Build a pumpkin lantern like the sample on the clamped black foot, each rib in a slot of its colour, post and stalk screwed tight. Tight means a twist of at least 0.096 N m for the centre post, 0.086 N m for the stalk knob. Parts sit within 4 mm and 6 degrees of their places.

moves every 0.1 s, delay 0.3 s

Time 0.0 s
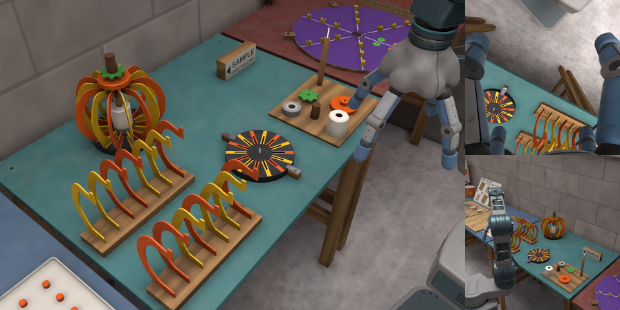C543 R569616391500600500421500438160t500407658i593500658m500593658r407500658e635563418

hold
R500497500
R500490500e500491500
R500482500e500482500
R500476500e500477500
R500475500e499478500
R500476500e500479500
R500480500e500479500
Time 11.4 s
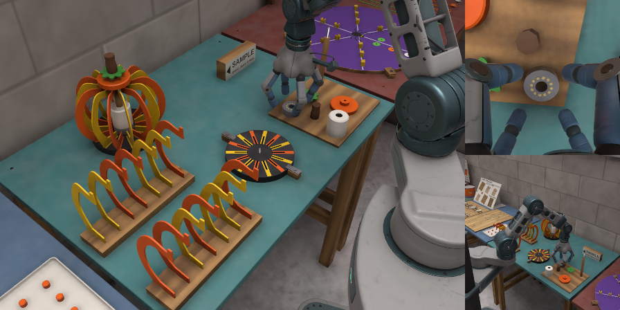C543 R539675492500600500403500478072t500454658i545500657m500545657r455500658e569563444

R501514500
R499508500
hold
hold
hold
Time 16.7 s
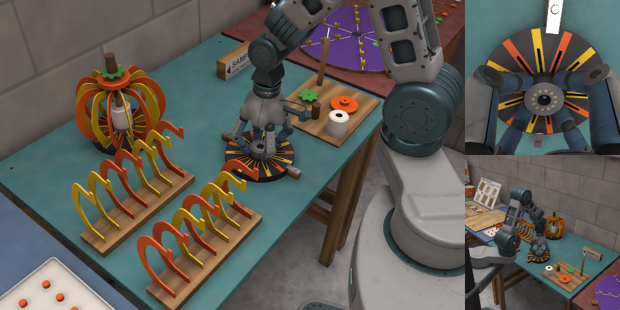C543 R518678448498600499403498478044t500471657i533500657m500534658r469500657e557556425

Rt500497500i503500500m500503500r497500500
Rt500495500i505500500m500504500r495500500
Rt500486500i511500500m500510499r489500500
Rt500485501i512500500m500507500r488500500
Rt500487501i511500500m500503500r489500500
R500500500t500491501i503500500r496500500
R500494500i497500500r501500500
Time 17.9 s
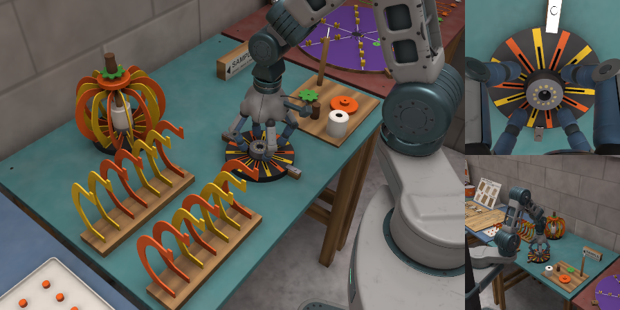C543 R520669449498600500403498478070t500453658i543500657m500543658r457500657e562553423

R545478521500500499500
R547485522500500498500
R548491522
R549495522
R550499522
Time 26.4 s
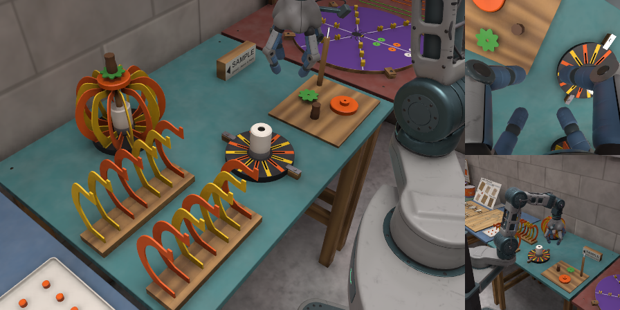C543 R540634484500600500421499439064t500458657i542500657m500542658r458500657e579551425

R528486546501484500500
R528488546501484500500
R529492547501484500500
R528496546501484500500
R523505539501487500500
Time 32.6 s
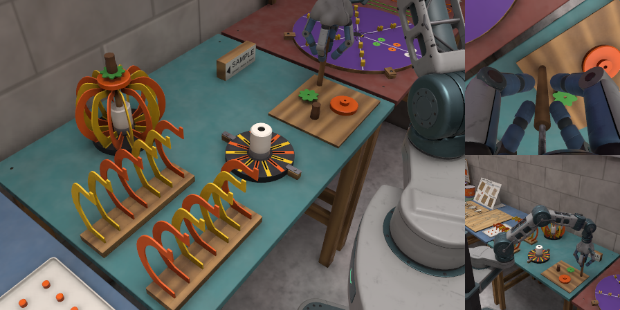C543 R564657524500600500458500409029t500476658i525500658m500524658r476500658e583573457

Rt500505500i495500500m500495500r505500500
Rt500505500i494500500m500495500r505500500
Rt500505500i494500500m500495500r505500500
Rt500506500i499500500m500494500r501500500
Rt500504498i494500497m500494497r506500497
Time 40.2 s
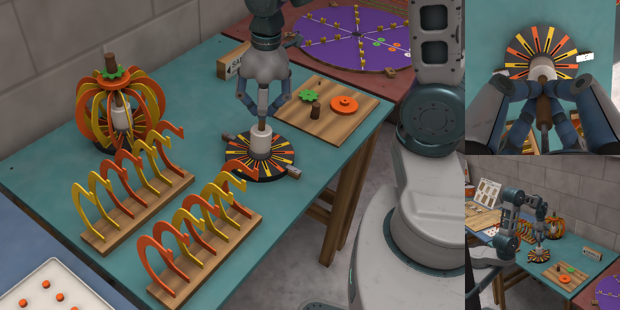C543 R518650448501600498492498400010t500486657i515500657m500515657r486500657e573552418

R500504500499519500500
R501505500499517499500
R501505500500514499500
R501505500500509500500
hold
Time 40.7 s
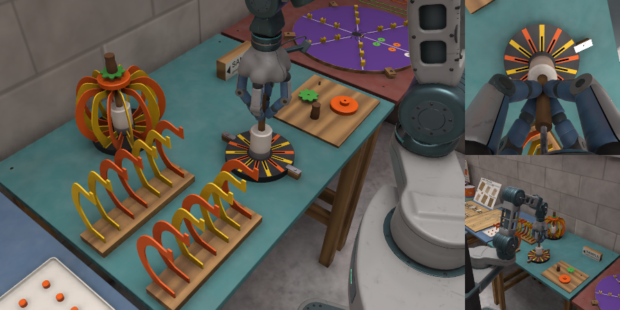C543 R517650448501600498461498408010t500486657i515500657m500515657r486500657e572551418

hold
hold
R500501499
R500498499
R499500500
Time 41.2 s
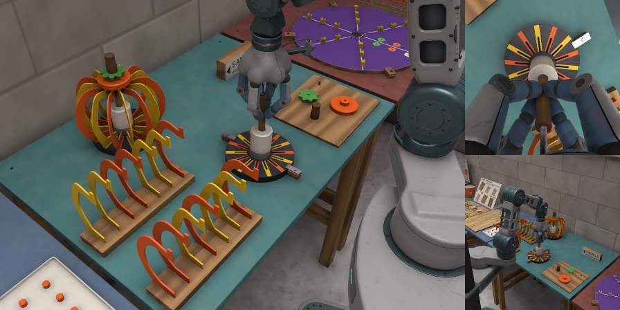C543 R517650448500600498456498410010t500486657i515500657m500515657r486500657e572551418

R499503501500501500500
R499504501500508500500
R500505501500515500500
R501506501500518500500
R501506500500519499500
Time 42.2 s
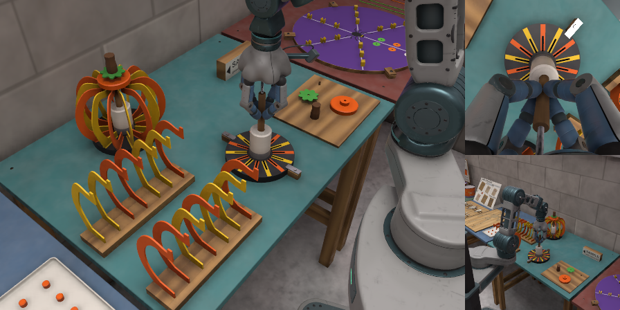C543 R517650449499600498428498431010t500486657i515500657m500514657r486500657e572551418

R500504500
R500502500
R500500500
R500498499
R500497500500500500500
R500498500
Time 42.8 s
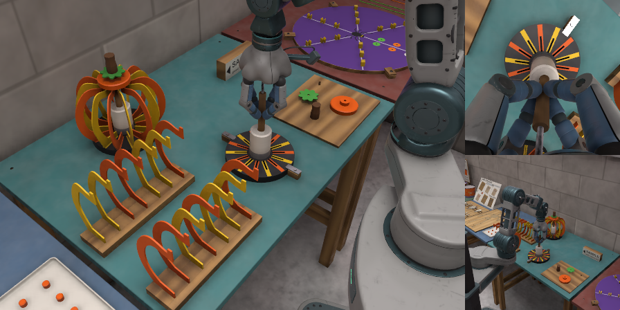C543 R517650449500600498425498433010t500486657i515500657m500515657r486500657e572551418

hold
hold
R500500499501500500500
R500500498502500501500
R501500498503500501500
R501500499503500501500
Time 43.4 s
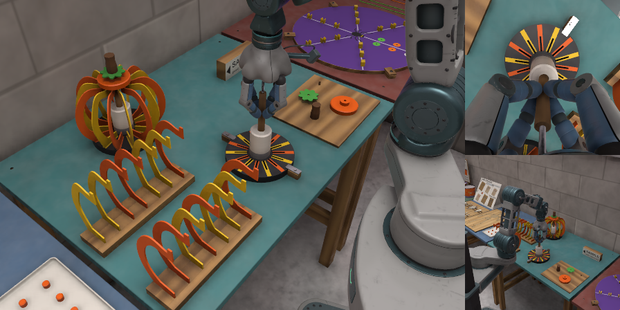C543 R517650449500600498425498433010t500486657i515500657m500515657r486500657e573551418

hold
hold
hold
R501501500
hold
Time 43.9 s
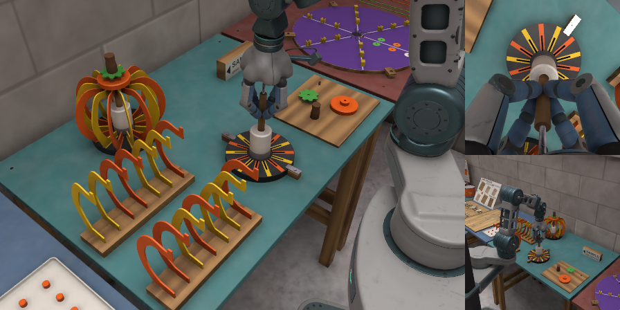C543 R517650448498600501426500433010t500486657i515500657m500515657r486500657e574550416

R500502500
hold
R500502500
hold
R500502500
hold
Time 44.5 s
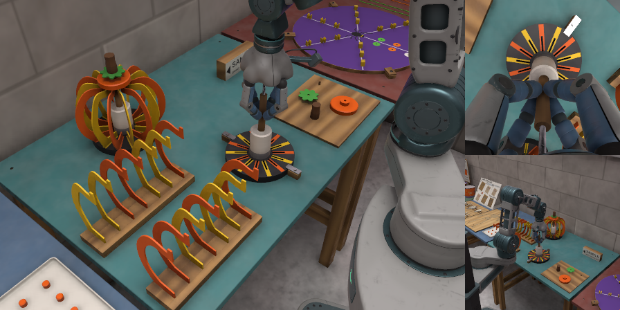C543 R517651448498600501426500433010t500486657i515500657m500515657r486500657e574550416

hold
hold
R500503500
R500506500
R500508500
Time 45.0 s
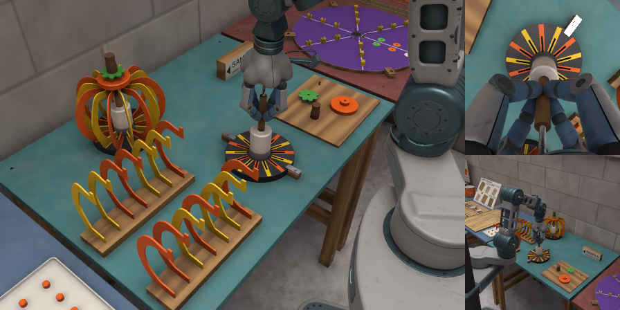C543 R517651448498600501426500433010t500486657i515500657m500515657r486500657e574550416

R500507500500502500500
R500504500500513500500
R500501500500527500500e501501501
R500501500500540500500
R501501500500549500500
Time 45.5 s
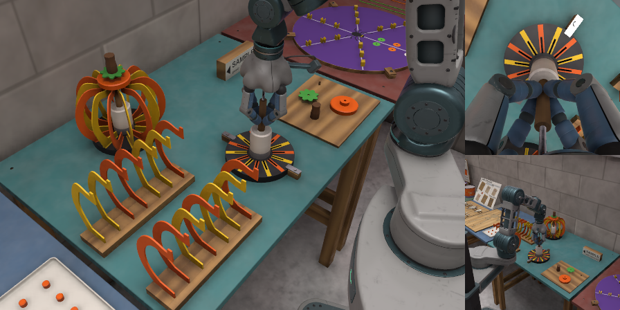C543 R518654448498600502418500443010t500486657i515500657m500515657r486500657e572551417

R500501500500553500500
R500501500500554500500
R500501500500554500500
R500501500500553500500
R500501500500553500500
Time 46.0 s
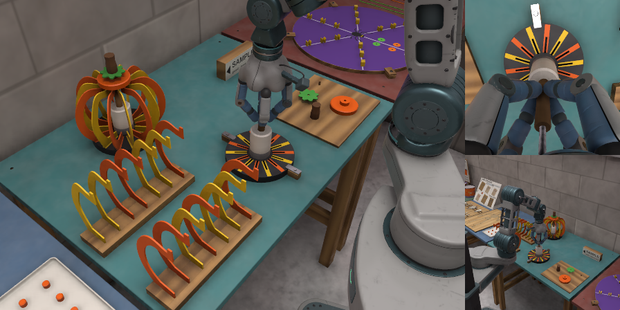C543 R518654448500600503402499521010t500486657i515500657m500515657r486500657e571550417

R500501500500554500500e497501502
R500501500500554500500
R500501500500553500500
R500501500500553500500
R500501500500554500500
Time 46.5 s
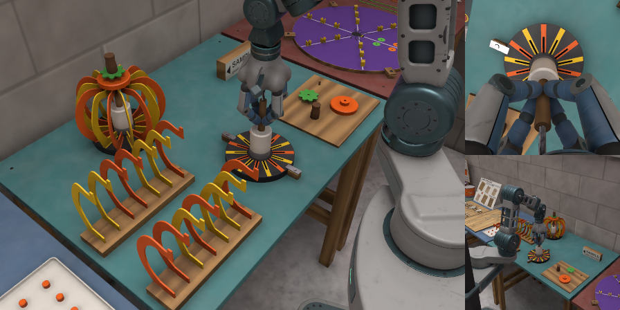C543 R518654448502600502464499593010t500486657i515500657m500515657r486500657e569550416

R500501500500554500500
R500501500500553500500
R500501500500553500500e499500500
R500501500500553500500
R500501500500553500500
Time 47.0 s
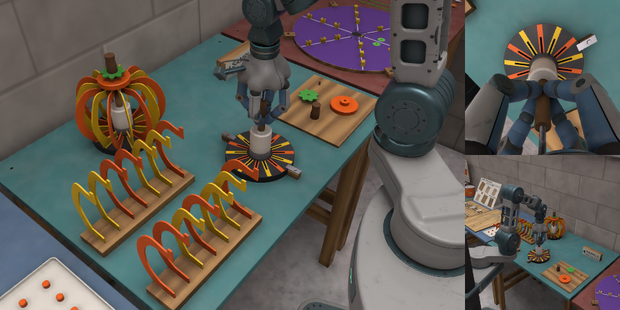C543 R518654448502600499558499582010t500486657i515500657m500515657r486500657e567550415

R500501500500552500500
R500501500500545500500
R500501500500535500500
R500501500500520500500
hold
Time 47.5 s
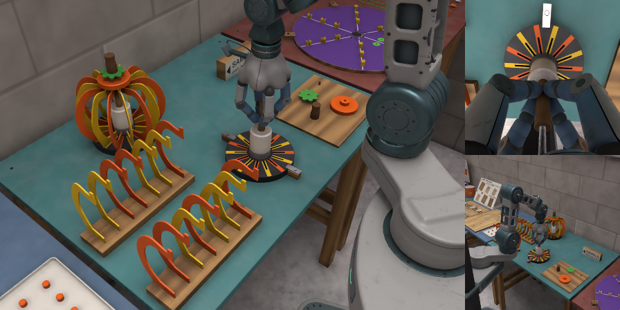C543 R517654448500600497600500502010t500486657i515500657m500515657r486500657e566549414

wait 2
Rt500507496i488500494m500489494r511500494
Rt500499500i499500500m500499500r499500500
Rt500498500i502500500m500502500r498500500
Rt500496500i504500500m500504500r496500500
Rt500494500i506500500m500506500r493500500
Rt500494500i506500500m500506500
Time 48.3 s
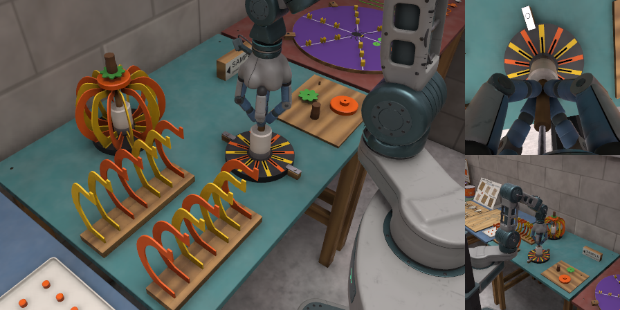C543 R517654448500600497599500484014t500484657i517500657m500517657r484500658e566549413

Ri503500500m500503500
Rt500499501
R500500500500493500500
R500500500500481500500
R500500500500467501500
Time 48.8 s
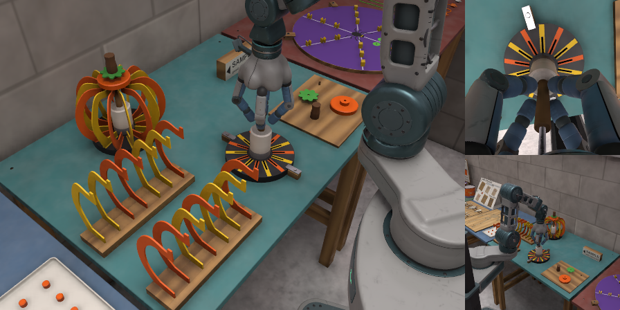C543 R517654448500600497599500485026t500477657i523500657m500522657r478500658e566549414

R500500500500456501500e506501505
R500499500501450501500
R500499500500448502500
R500500499500448501500
R500500500500448501500
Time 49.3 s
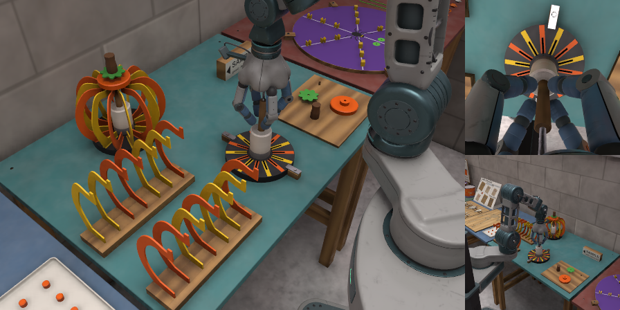C543 R518654448500600498584501555026t500478658i523500657m500522657r477500658e567549415

R500500500500448501500
R500500500500448501500
R500500500500448501500
R500500500500447501500
R500500500500447501500
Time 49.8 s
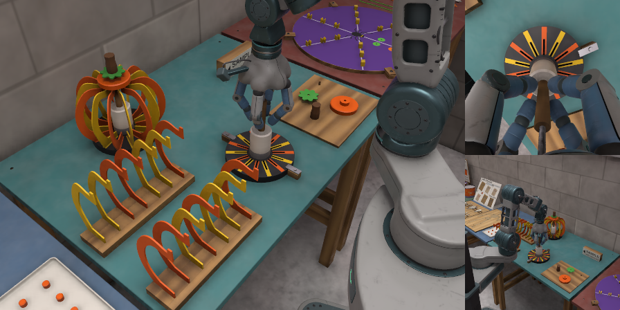C543 R517654448500600498503502600026t500478658i523500657m500522657r477500658e569550416

R500500500500448501500
R500500500500448501500
R500500501501448501500e505502503
R500499500501448501500
R501499500500448500500
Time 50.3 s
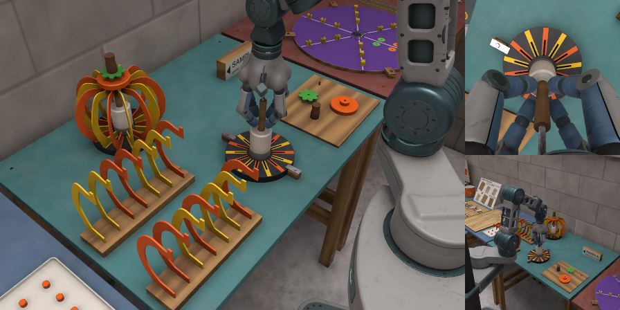C543 R518654448500600498419501559026t500478658i523500657m500522657r477500658e570550417

R499500500500448500500
R499501500500448500500
R501500500500448501500
R500499499501448501500
R500499500501448500500
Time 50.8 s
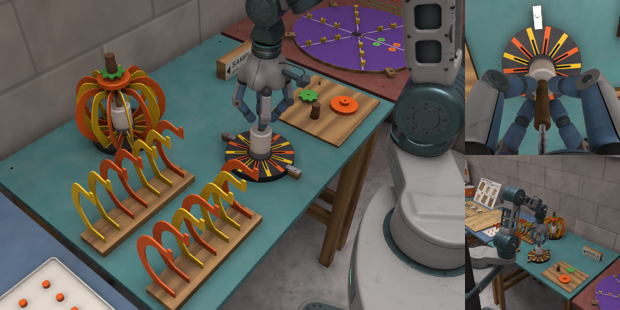C543 R518654448500600499406500467026t500478658i523500657m500522657r477500658e571551418

R500500500501448500500
R500500500500447500500
R500500500500447500500
R500500500500448500500
R500500500500448500500
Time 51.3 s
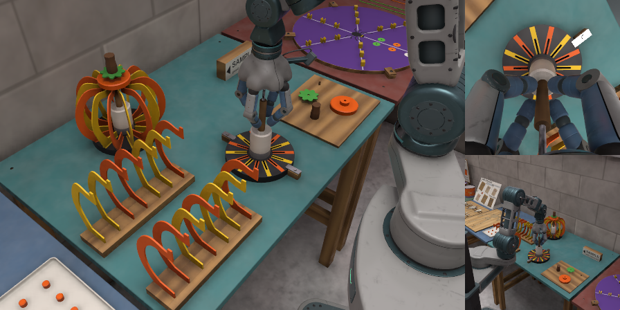C543 R518654448500600500465500406026t500478658i523500657m500522657r477500658e572551418

R501500500501453500500
R500500500501461500500
R500500500500473500500e504503501
hold
R501499500500497501500
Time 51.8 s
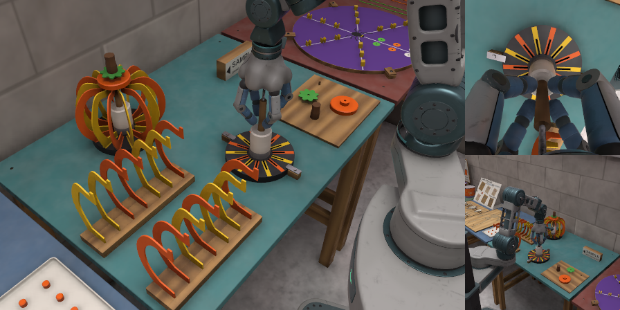C543 R518654448500600500554500416026t500478658i523500657m500522657r477500658e572552418

hold
hold
Rt500506500i495500500m500496500r505500500
hold
Rt500506500i495500500m500496500r506500500
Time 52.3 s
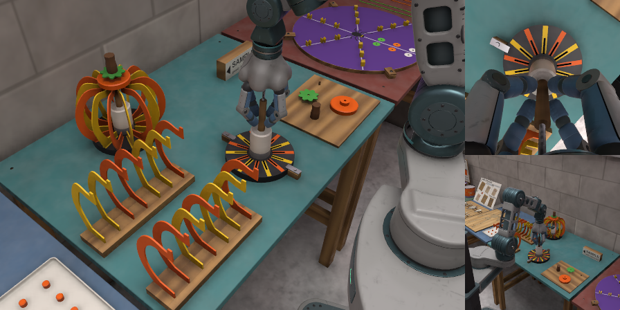C543 R518654448500600500560500420026t500478658i523500657m500522657r477500658e573552419

Rt500506500i495500500m500496500r506500500
Rt500501499i495500500m500496500r506500499
Rt500500499i495500500m500496500r501500499
Rt500505498i496500498m500497499r505500498
R500501500t500512495i488500493m500489494r514500493
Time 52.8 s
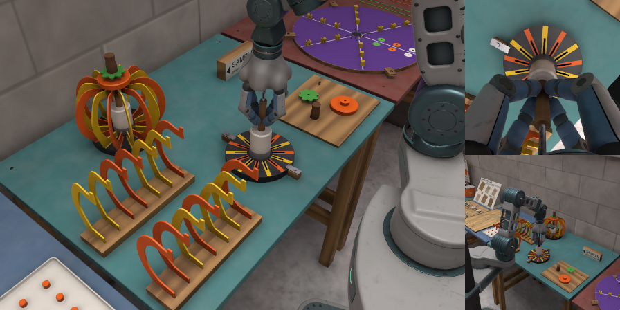C543 R518654448500600500559500420014t500484658i516500658m500517657r484500658e573552419

Rt500514493i484500490m500485491r518500490
Rt500513494
R500500500500507499500i484500491m500485491r518500490
R500500500500520499500
R500500499500533500500
R500500499500544500500t500513493i483500490m500483491r519500490
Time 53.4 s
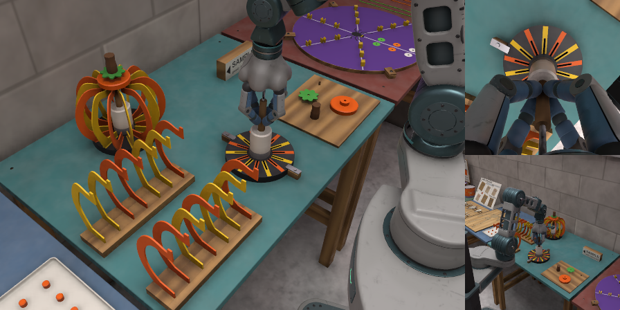C543 R518654448500600500556500417010t500486658i515500657m500515657r485500657e573553419

R500500499500550500500t500514492i480500488m500481489r521500488
R500500499500552500500t500516491i478500487m500479488r523500487
R500500499500552500500
R500500499499552500500
R500499500499552500500
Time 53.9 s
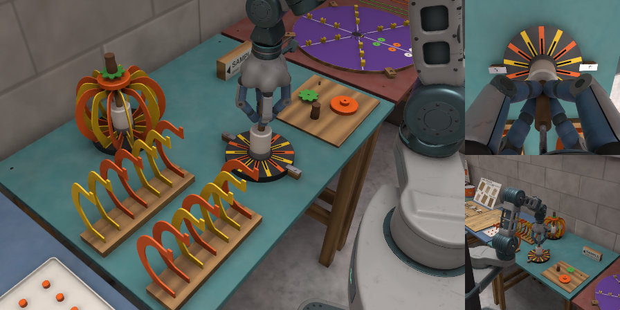C543 R518654448500600501490501401010t500486657i515500657m500515657r486500657e572552418

R500499500500552500500
R500500499500552500500
R500500499500553500500e501500501
R499499500500553500500
R500499500500552500500
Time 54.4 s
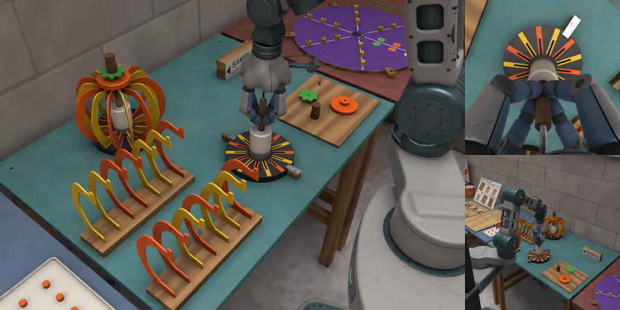C543 R518654448500600500413500451010t500486657i515500657m500515657r486500657e571551418

R499499500500552500500
R500499500500552501500
R500499500500552501500
R499499500500552500500
R499499500500553500500
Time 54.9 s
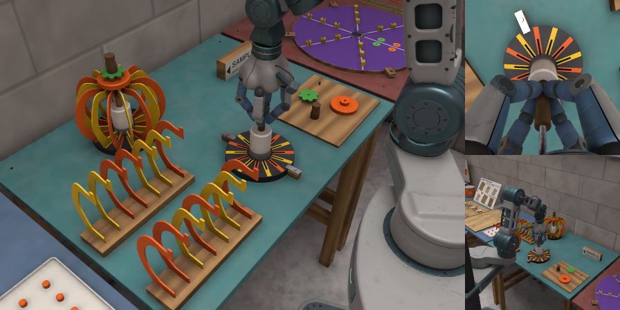C543 R518654448501600500411500545010t500486657i515500657m500515657r486500657e571550417

R500499500500553501500
R500499500500552501500e501500499
R500499500500552500500
R500499501500552500500
R500499500500553500500
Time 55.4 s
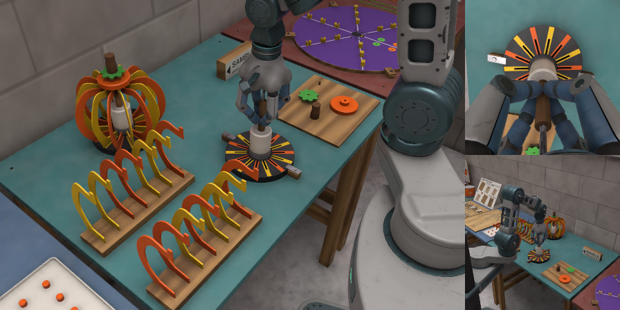C543 R518654448500600500486500599010t500486657i515500657m500515657r486500658e570550416

R500499500500553500500
R500499500500552500500
R500499500501552500500e500499498
R501499500501552500500
R501499500500548500500
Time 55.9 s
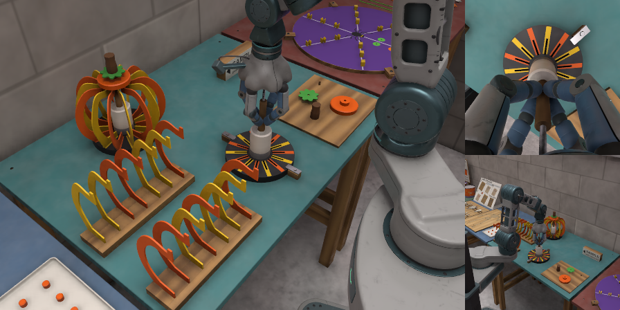C543 R517654448500600499580500560010t500486657i515500657m500515657r486500658e568549415

R500499500500540500500
R501499500500526500500t500515492r523499486
R501499500500512500500
hold
hold
